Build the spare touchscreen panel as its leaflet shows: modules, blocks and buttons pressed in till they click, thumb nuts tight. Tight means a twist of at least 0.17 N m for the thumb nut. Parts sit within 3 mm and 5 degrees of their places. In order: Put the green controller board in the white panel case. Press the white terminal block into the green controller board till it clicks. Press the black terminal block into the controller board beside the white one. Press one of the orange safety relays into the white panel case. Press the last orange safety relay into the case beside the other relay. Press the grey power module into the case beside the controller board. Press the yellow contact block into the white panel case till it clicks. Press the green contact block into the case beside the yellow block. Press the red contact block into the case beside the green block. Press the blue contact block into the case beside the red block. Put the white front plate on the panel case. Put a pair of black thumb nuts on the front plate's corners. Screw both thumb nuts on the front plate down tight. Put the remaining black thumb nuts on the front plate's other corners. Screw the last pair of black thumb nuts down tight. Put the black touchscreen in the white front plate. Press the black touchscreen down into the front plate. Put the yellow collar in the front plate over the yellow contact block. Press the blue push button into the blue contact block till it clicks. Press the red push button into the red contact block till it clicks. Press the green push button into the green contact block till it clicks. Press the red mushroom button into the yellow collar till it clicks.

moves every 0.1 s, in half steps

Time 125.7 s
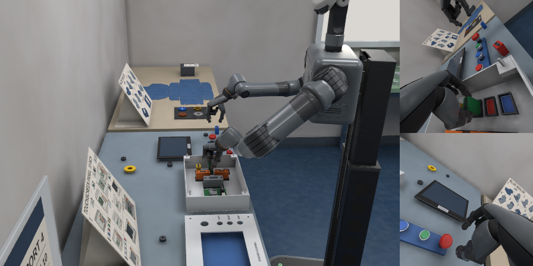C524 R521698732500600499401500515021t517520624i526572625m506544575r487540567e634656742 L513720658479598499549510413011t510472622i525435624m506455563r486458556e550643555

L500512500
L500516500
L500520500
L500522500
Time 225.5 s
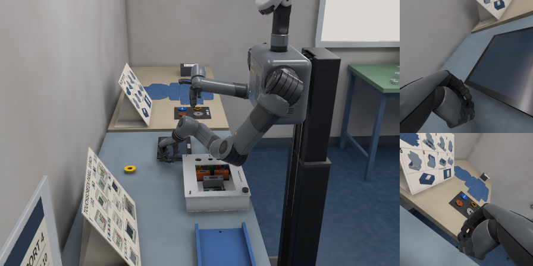C524 R493688764500600500490500599016t517530623i525565625m506562624r487542558e584660732 L466722674500600500590500456016t517470623i525438624m506438624r486457556e531667584

R422486448500462500500r500499502e458486528 Lt502490498i500506499
R390476415500442500500e437480537 Lm500505499
R370464382500422500500e419470544 Lt502491498
R366456356500410500500t501505499e408460546 Lt501491498m500504499
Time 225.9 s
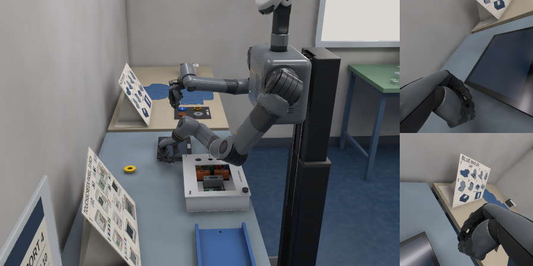C524 R468683743501600500444500583016t517530623i525565625m506562624r487541560e571655740 L466722674500600500590500456016t517471623i525438625m506439625r486457556e531667584

R378448336498402501500t502507499i500495499r500501499e404448544 Lt500493498i500504498m500503498
R402446327498396501500t502507498i500494498m500499499r500501498e408436540 Lt500495499i500504499m500502499
R430448329498396501500t502508498m500498499e417424535 Lt500496499i500503499r500500501
R458454344498400501500r500501498e428416529 Lt501494498
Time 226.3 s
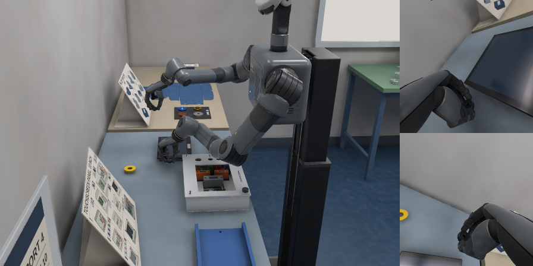C524 R448672706501600502402501520016t517531623i525565625m506561623r487542558e549641748 L466722673500600500590500456017t517471623i525438625m506438624r486457557e531667584

R481462372497410503500t501509498i499493498e449414527
R497472409496428501500t501510497i499492498e468422521 Lt501494499
R504480442496450501500t501511497r500500499e482434515 Lt501493499i500504499m500503499
R506488466496468501500m500498499e491452511 Lt501491498i500505499m500504498
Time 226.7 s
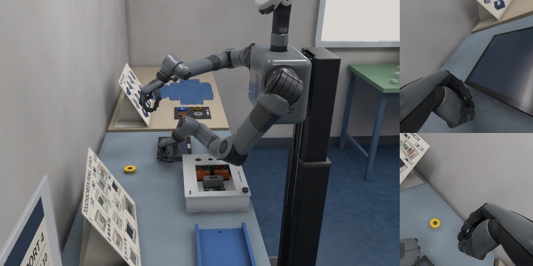C524 R447667688500600501404501472015t517531623i525565625m506561623r486543557e540624753 L466722673500600500590500456017t517471623i525437625m506438625r486457557e531667584

R504494483497482500500e498474507
Re500490503 Lt501492498r500500499
Rt502508498m500499500 Lt501493499m500503499
R502500499t502506499i499493499m500500501 Lt501494499i500504499
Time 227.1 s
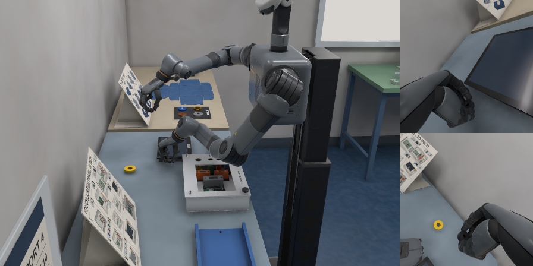C524 R448666687500600500406500467015t517531623i525565625m506561623r486543556e540621754 L466722673500600500590500456017t517471623i525438625m506438624r486457556e531667584

hold
R503502497498496501500m500499500 L500494500498496501500t500494498m500502499
R512510493500486500500t501504499i500495498m500501500r500500501 L500470500498486501500t500495498i500503499r500500501e498496504
R524520488500472500500t501503499r500499502 L503444497500474500500t500496499r500501502e484490500
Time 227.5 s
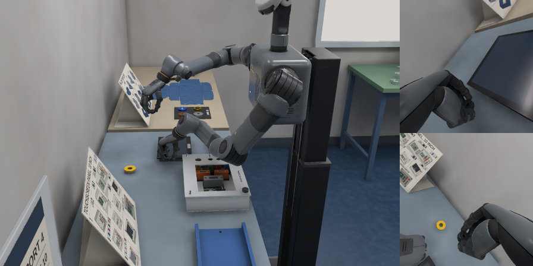C524 R450668686500600500408500460016t517530624i525565625m506562624r486543557e541621754 L466717673500600500593500463017t517471623i525438625m506438624r486457557e531667584

R537532479500456500500r500499503 L505414488500460500500t501495499e484490500
R546540474501444502500i500496499r500499503 L510404465500448500500t501491498i500505499m500504499e486490496
R549544472501440502500t501505499m500499500 L522428432500444500500t501487497i500506498m500505498r500499499e499500474
R550544469500438500500t501508498i500495499m500498499 L529462400497442500500e522518458
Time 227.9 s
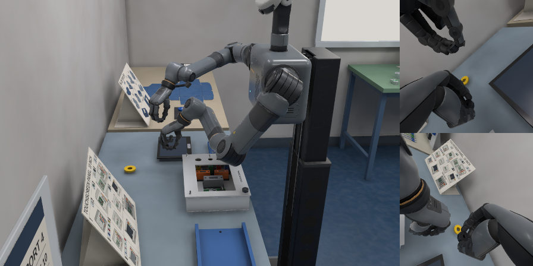C524 R460677680499600500433500426017t517530623i525565625m506562624r487542560e544618755 L469701663499600501600501501016t517471623i525438625m506438624r486457557e529666581

R550544469500438500500t501510498i500494499m500497499r500500498 L533486384497442500500e541530455
R548544470500440500500 L534496382499442498500t502490497e551530455
R551544470502438499500t502510498i499492498r500501497 L534500382499442498500e555526459
R551544470502438499500t502509498 L534502382497442500500i500505499e556522461
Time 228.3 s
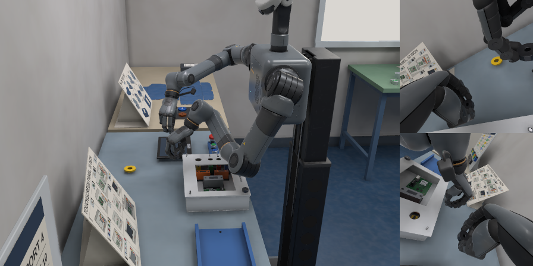C524 R471687673499600500475500403015t517531623i525565625m506561624r487542558e542621754 L477699637499600501590500543016t517471623i525438624m506439624r486457557e540672571

R549544472500438500500t501507498i499493498 L536502381497442500500m500504499e557518462
R549544472500438500500t501505499m500499500 L536502381499444498500i500506498e566520473
R549544472502440499500t501503499i500494498m500501500r500500501 L534502382499444498500e578522490
R548542473502442499500t501503499i500495499r500499503 L536502384499442498500e598522520
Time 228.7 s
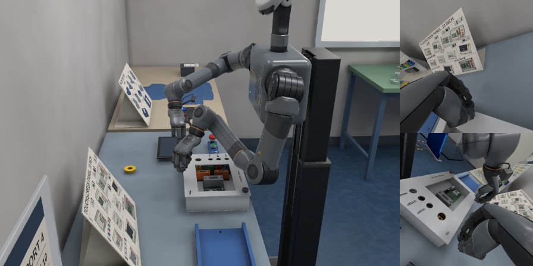C524 R482697667500600500521500402016t517530624i525564625m506561624r486542557e537629751 L484699611499600501564500577016t517470623i525438624m506438624r486457557e555677564

R539532478500454500500t501503499i500496499r500499504 L536502384499442498500e607518543
R527522485500468500500t501505499r500499503 L534502388496444498500e591510546
R512510493500484500500t501508499i500495499m500498500r500500501 L529502410496454498500e561502535
R503504497t502509498i500494499r500500498 L520502436497468500500e538500523
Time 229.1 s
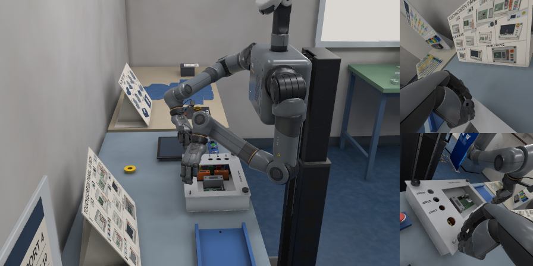C524 R487701664499600499541499409016t516530624i525565625m506561624r487541561e534633747 L491699589500600501531499595016t517470623i525438624m506438624r486457557e574679573

R498502501502500499500m500498499 L510502465497484500500t500490497m500505497e519500513
Rt501505499m500499500r500501498
R500498500t501503499i500495498m500501500 Lt500491498i500505499m500504498r500500499
Rr500500501 Lt501492498
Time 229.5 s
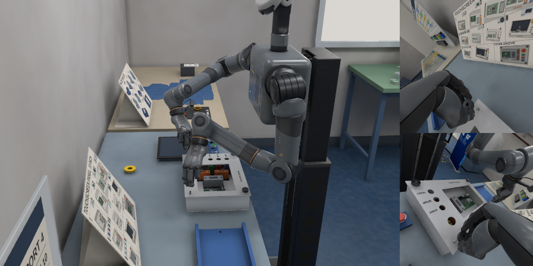C524 R487701664500600500541500409016t517530624i525565625m506561624r487542558e533633747 L492700586500600500527500596017t516471623i525438624m506438624r486457556e576679575

R500500500t501502499i500496499r500499503 L500502500t501490498i500506499
R500508503499500496500 L498510501
R501516504498500494500t501505499m500499500 L497516503t501491498
R501518502498500494500 L495518504501500502500i500505498m500504499
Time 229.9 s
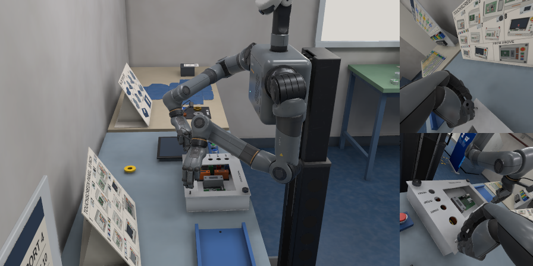C524 R487703665503600499541498409017t517530623i525565625m506561624r487541561e533634747 L492702587499600500527501596016t516471623i525438625m506438624r486457556e577679575

R501518502498500494500 L495518504t501493498i500504498m500503499
R500514500 L498514501i500504499
R500508497 L502508496t501494499
R499506496 L503506495t502493499
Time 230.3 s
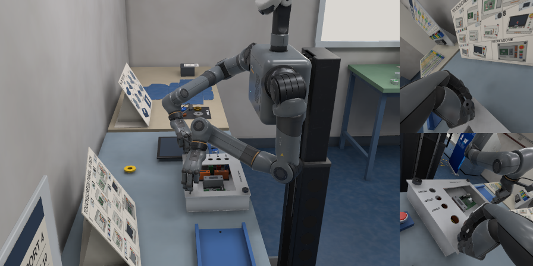C524 R487706665505600498541496409016t517530623i525565625m506561624r487541561e533636746 L491705587499600500527500596017t517471623i525438625m506438624r486457556e577679575

R499506496 L503506495
R499504496 L502506496
R499504496 L500506497t500494498
R499504498 Lt500495499i500503499m500502500r500500501
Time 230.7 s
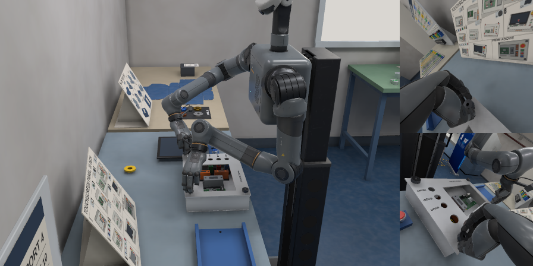C524 R487707664505600498541496409016t517530623i525565625m506561624r487541561e533637745 L492706586499600500527500596017t517471623i525438625m506438624r486457556e578679574

L500502500t500496499
R500502500 L500502500r500501502
L501502502m500502499
hold
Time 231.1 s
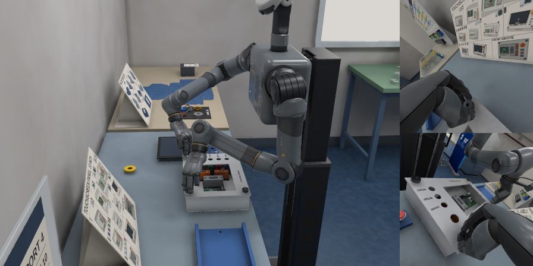C524 R487707664505600498541496409016t517530623i525565625m506561624r487541561e533637745 L492707586499600500527500596017t517472623i525438625m506438625r487458558e579679574

R501500502
Lr500500501
R500500500
Lt501495499
R500502500
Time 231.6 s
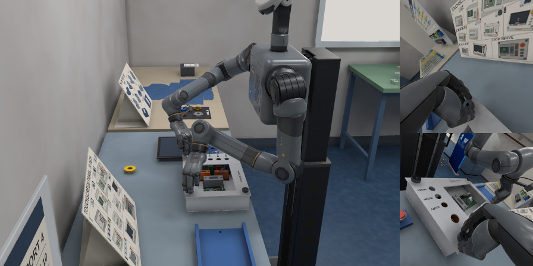C524 R487707664505600498541496409016t517530623i525565625m506561624r487541561e533637745 L492707586499600500527500596017t517472623i525438625m506438624r487458559e579679574

R500504500
hold
R500500500
hold
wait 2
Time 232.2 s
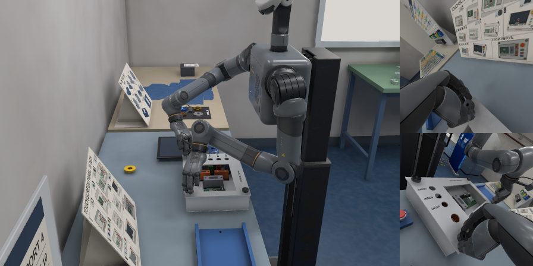C524 R487708664505600498541496409016t517530623i525565625m506561624r487541561e533637745 L492706586499600500527500596017t517472623i525438625m506438624r487458559e579679574

R500504500 L500506500
R500508500 L500512500
R500508500 L500512500
R500506500500506500500 L500506500500508500500
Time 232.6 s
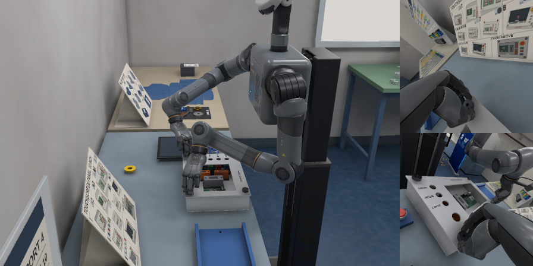C524 R487709664505600498540496409016t517530623i525565625m506561624r487541561e533638744 L492708586499600500528500596017t517471623i525438625m506438624r487458559e579679574

R500504500500538500500t499504499i500495499 L499504498500548500500
R500502503500572500500 L499504498501592502500t500493498m500502499r500500499e541480387
R501502504500588500500 L500502500503612500500t500492498i500503499m500503499
R503502503500590500500 L502502499502618499500t500490498i500504499m500504499r500499498e531448357
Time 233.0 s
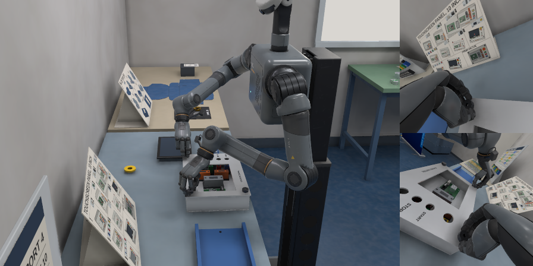C524 R487710665504600497487497401016t515531623i525565625m506561624r487541561e543635750 L491708587500600501582500557017t517471623i525438624m506438624r487458558e586675555

R503502503498590501500t502503500e588518512 L500502500501618502500t500489497m500505498
R503502500498588501500 L500502500503616500500i500505499
R504500499498590501500t503502500m500501500e620588459 L502502499502616499500i500504499e468396365
R504500499498590501500i500496499r500500501 L502500499503616500500t500490498
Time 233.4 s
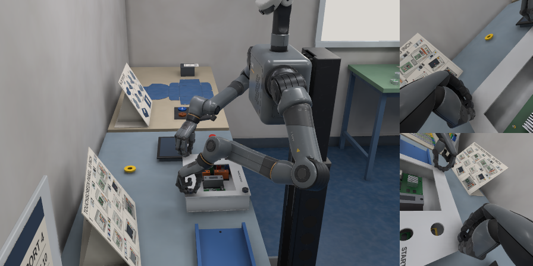C524 R488709665501600494428496431017t515529624i525564625m506562624r487541561e564645748 L492708587500600500596500472017t517471623i525438625m506438624r486457557e584657524

R504502499498584501500i500497499 L502500499503610500500
R504500499501580502500t502502499r500499502 L502502499503602500500
R504500499501574502500 L502500499503592497500t500491498m500504499
R504500499500568500500i500497499 L500500497503586497500t501492498i500503499
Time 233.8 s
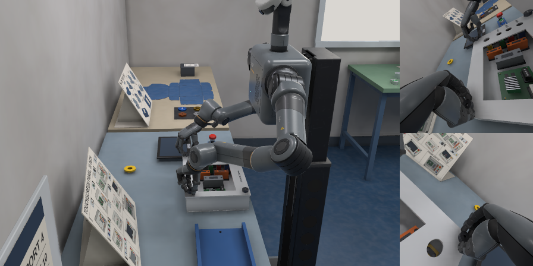C524 R488709665497600494402496482018t516529623i525565625m506563624r487540563e585663727 L492708587501600500551499414017t517471623i525438625m506438624r486457557e564632507

R503500500500566500500t502507499i500496499m500498500 L499502496502584499500
R504500499500570500500t502511498i500494498m500497499r500501498 L500500497502588499500t500493498i500502499m500504499e427482512
R503500497502576499500t502512497i499493498m500496498r500500497 L500500500502596499500i500504499
R502500496502580499500i499492498r500500497e489528412 L500500500503606497500t499493498m500505498
